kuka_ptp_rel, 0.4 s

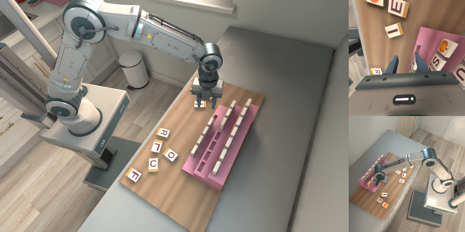R joints -21 35 -3 88 -2 58 107, 593 168 110, 0 -7 -100, 100 4 0, 47. Torso joints 512. Base. Camera 670 -281 718, -26 50 -83, 95 30 -11

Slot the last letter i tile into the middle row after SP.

PTP_REL {A1 1.76, A2 -6.25, A3 1.41, A4 16.78, A5 19.24, A6 -22.46, A7 17.30}
